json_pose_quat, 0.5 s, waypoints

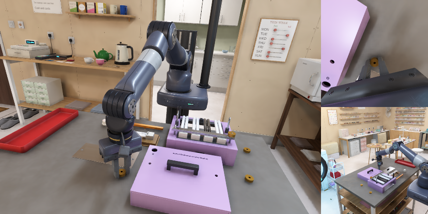R 691 -93 887, -1 0 -100, 71 -70 0, 23. Base. Camera 1094 84 1290, -91 -16 -39, -20 98 6
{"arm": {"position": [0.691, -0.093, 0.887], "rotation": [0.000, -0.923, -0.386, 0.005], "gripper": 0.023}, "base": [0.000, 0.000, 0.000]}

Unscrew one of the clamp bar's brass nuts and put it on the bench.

{"arm": {"position": [0.691, -0.093, 0.885], "gripper": 0.018}}
